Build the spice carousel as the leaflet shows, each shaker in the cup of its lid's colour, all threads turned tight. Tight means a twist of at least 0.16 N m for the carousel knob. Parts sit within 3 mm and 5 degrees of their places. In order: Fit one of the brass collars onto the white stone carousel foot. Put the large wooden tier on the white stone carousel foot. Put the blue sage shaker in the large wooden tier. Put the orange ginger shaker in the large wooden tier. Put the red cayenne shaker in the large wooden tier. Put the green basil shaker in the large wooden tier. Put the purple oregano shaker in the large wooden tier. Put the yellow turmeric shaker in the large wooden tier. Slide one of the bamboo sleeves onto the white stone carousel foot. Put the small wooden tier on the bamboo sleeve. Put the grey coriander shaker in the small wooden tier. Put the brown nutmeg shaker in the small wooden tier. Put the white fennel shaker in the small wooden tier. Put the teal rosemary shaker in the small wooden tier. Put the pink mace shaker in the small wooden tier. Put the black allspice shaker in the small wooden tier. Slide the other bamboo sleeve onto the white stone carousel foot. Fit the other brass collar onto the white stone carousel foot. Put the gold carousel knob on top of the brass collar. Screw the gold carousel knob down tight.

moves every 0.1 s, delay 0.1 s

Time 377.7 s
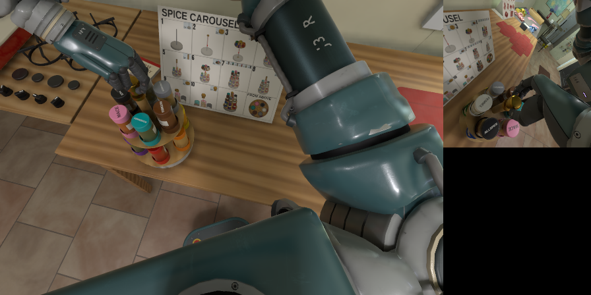C566 R450587327500600500598500480025t514526624i524567625m506565625r490542556l478542551e503524325 E483566

Rt503510498i499495499m500495498
Rt500501500i500500501m500499500r501500500l500499500
R500501501500501501500t500499500i500501500m500501500
R500501501500498501500t500499500i500502500m500502500
R500501501501481500500t501498500i500502500m500502500
R500501500501462500500t501498500i500503500m500502500
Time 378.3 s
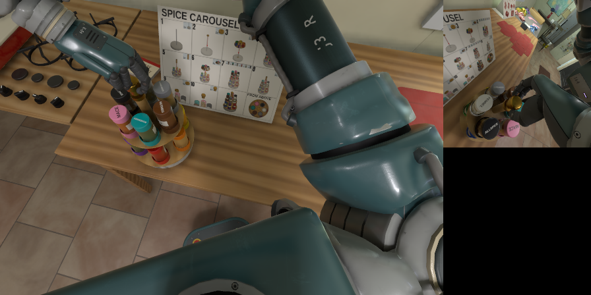C566 R450587327499600500599501484030t513524624i524570626m506568626r491542556l478541551e504524324 E483566

R500500498501453500500t501495500i500504500m500506500r500498503l501499503
R500499498500452500500t501496500m501507499r499498506
R500499498500452500500m501504500l501498506e513475495
R500499498501451500500e518471494
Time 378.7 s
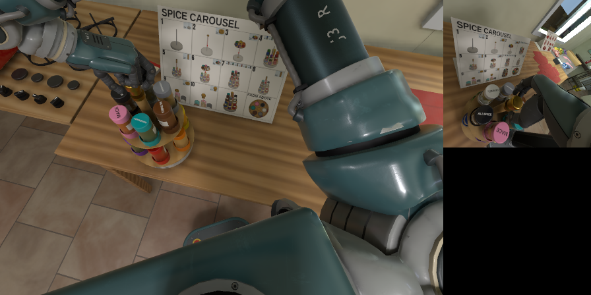C566 R450587327499600499587501549040t514520624i524574626m506575625r490540560l478540554e506521324 E483566

R500498498501451500500m500499500r500500502l500500503
R501499499500451500500r500500502l500500502
R501500500500452500500r500500502l500500502e537501511
R501500499501452500500r500500502
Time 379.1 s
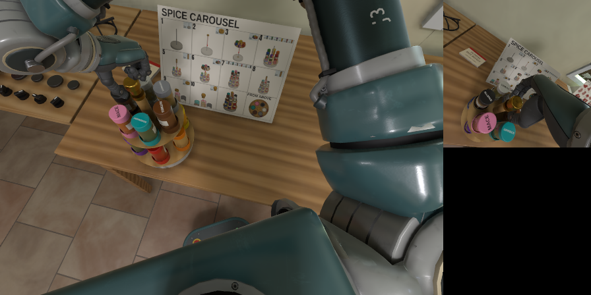C566 R451587327500600499533501594040t515519624i524574626m506574625r490540564l478539558e516512324 E483566

R500500498501452500500r500500502
R500499498501452500500t500503500i500496500m500497500
R500499499500451500500t500505500i500494500m500495500
R500499500500455500500i500494500m500495500
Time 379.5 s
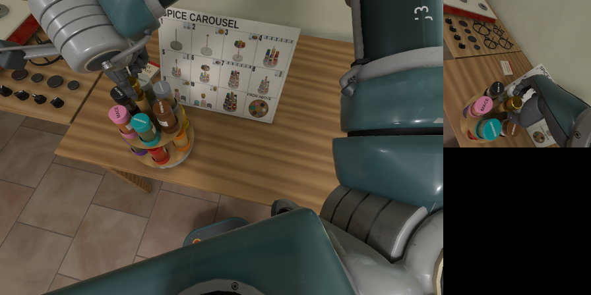C566 R451587327500600500463500593037t515520624i524572626m506573625r490540566l478539559e534514328 E483566

R500500500500472500500t500504500i500493499m500495500
Rt500504500i499499499m500495500
Rm500495500
Rt501500500i499498500m499500500
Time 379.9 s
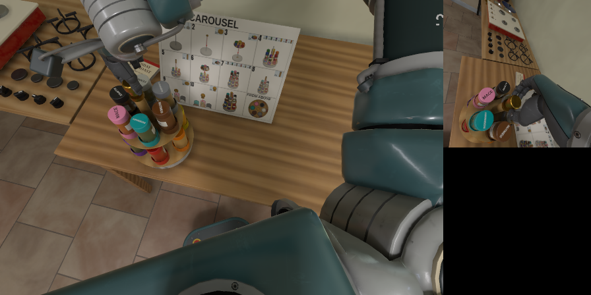C566 R451587327501600499434501575029t514524624i524569625m506567625r490540566l478539559e545518329 E483566

Rt502507498i500494499m500497498r500500499
R499500498500504500500t502515496i499490498m500493497r500500497l501500498
R499500498500523500500t502520495i499488497m500490497
R498500497500544500500t502518495m500491497r500500497l501501497e459487496
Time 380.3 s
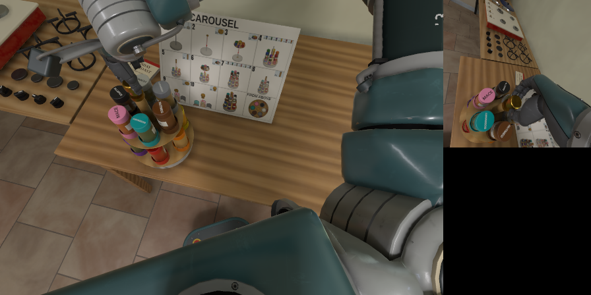C566 R451587327500600499439501579026t514526624i524568625m506566625r490540564l479539558e545518329 E483566

R498500498500555500500t502518495r500500497
R498501498500557500500t504518495m500491496l500500498
R498501498499557500500r500500497l500500498e449498491
R498501499499557500500
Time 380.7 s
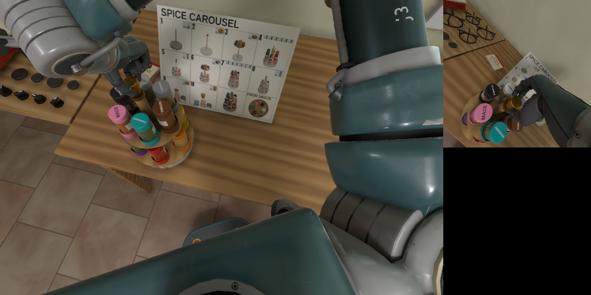C566 R451587327499600499512501599025t512527624i524567625m507566625r490540561l479540555e526514327 E483566

R498501499499557499500t506518495r500501497l500501498e457503489
R498501499499558499500
R498501500500558500500m499491497r500501498l500501498e475528502
R499501500500557500500
